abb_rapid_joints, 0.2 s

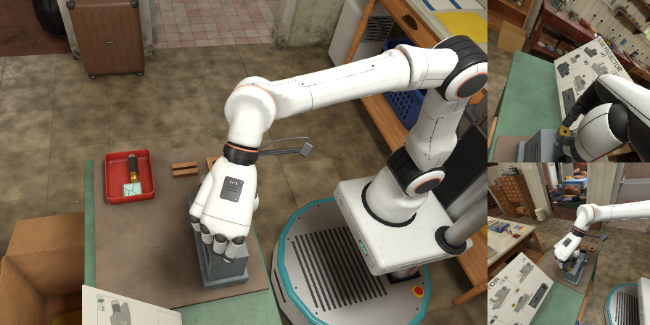R joints 0 9 92 20 74 -94, 620 142 183, 3 7 -100, 50 86 7, 8, tips 22 45 177, 23 85 178, 10 64 89, -15 61 80, -31 59 72. Torso joints 320. Base. Camera 760 455 893, -25 -57 -78, -96 26 11
MoveAbsJ [0.2,8.8,92.2,19.7,73.7,-94.4], vmax, fine, tool0;
g_MoveTo 8.4;
Set_thumb [21.7,45.0,176.9];
Set_index [22.6,85.2,178.2];
Set_middle [9.5,64.1,88.9];
Set_ring [-14.8,60.8,79.9];
Set_little [-31.2,59.2,72.3];
Set_torso [320.1];
Set_base [0.0,0.0,0.0];

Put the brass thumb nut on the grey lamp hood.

MoveAbsJ [0.1,8.8,92.7,20.1,73.1,-94.6], vmax, fine, tool0;
g_MoveTo 0.0;
Set_thumb [23.2,56.0,174.2];
Set_index [23.3,75.3,174.9];
Set_middle [9.5,64.1,88.8];
Set_ring [-14.7,60.5,79.9];
Set_little [-30.2,58.6,72.7];
Set_base [0.2,0.1,0.0];
